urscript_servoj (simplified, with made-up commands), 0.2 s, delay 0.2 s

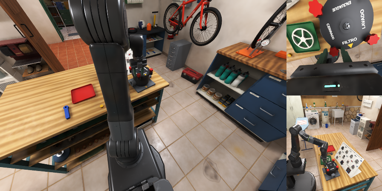R joints 19 25 83 0 72 162, 478 -213 158, 1 0 -100, -2 -100 0, 44. Torso joints 386. Base. Camera -95 -29 586, 62 -24 -74, -36 -93 0
servoj([0.3308, 0.4295, 1.4480, -0.0020, 1.2572, 2.8341])
rq_move(154)
set_torso([0.386])
set_base([0.000, 0.000, 0.0000])

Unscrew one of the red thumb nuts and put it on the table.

servoj([0.3298, 0.4274, 1.4501, -0.0016, 1.2601, 2.8349])
rq_move(254)
set_base([0.000, 0.000, -0.0004])
